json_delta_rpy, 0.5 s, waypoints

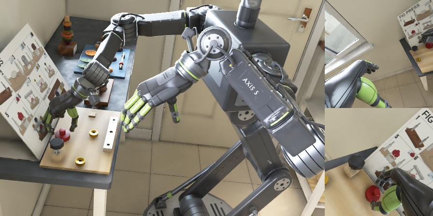R 591 19 48, 1 -2 -100, 100 3 1, 46, tips 15 17 124, 24 78 126, 6 78 126, -10 40 65, -21 39 59. L 407 359 325, 0 -1 -100, -100 0 0, 96, tips 15 12 123, 21 -106 124, 4 -106 125, -13 -107 122, -28 -104 102. Base. Camera 613 987 806, -28 -78 -56, -96 26 13

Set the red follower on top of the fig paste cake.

{"right": {"position": {"x": -0.1, "y": 0.6, "z": -3.7}, "grip": 0.30, "thumb": {"thumb_x": 0.1, "thumb_y": 8.9, "thumb_z": -0.1}, "index": {"index_x": 0.0, "index_y": -11.5, "index_z": -0.2}, "middle": {"middle_x": -0.1, "middle_y": -10.7, "middle_z": -0.7}, "ring": {"ring_x": -0.3, "ring_y": 0.0, "ring_z": 1.7}, "little": {"little_x": -0.1, "little_y": 0.0, "little_z": 1.7}}, "left": {"position": {"x": 0.0, "y": 0.0, "z": 0.1}}}
